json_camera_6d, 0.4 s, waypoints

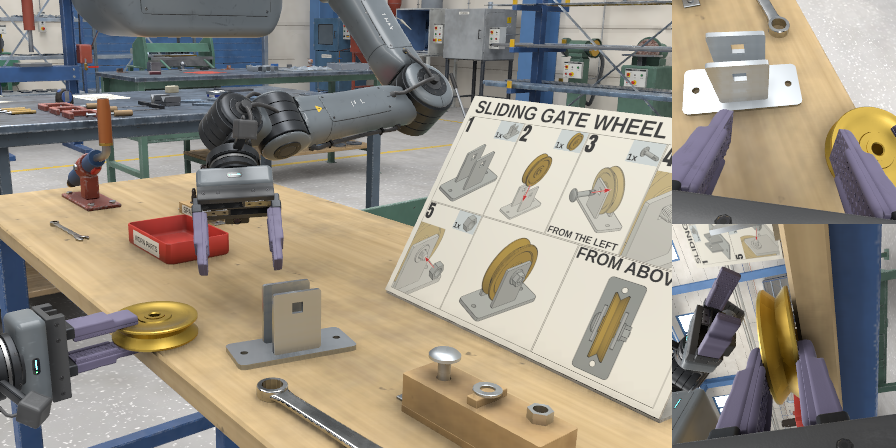R -243 125 855, 77 -16 62, -1 97 26, 24. L -115 43 899, 13 85 -52, -99 7 -14, 78. Base. Camera 355, 1 -97 -25
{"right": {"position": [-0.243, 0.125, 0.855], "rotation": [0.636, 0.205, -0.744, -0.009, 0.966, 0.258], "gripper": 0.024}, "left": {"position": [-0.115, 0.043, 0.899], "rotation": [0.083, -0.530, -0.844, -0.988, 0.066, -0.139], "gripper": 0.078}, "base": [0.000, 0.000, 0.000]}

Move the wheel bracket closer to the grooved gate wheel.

{"right": {"position": [-0.246, 0.123, 0.853], "rotation": [0.635, 0.204, -0.745, -0.013, 0.967, 0.254], "gripper": 0.000}, "left": {"position": [-0.079, 0.047, 0.879], "rotation": [0.231, -0.624, -0.746, -0.929, 0.086, -0.359], "gripper": 0.078}, "base": [0.000, 0.000, 0.000]}
